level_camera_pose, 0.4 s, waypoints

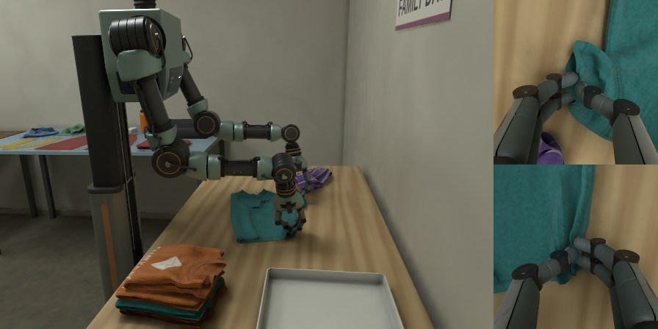R 127 540 1124, 14 94 31, 99 -15 -1, 0, tips 0 -5 143, 12 6 145, -12 6 145. L 191 526 1388, 15 96 -22, -99 14 -4, 0, tips 0 5 143, 12 -6 145, -12 -6 145. Base. Camera 565, -1 28 96, 100 3 0
R532635531514594531599485499000t500500500i500500500m500500500 L548631597515596478401514496000t500500500i500500500m500500500 B500500500

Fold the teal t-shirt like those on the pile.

R531633531518593532598482498000t500516491i500487494m500486493 L542625597516596477401515496000t500495498i500505498m500505498
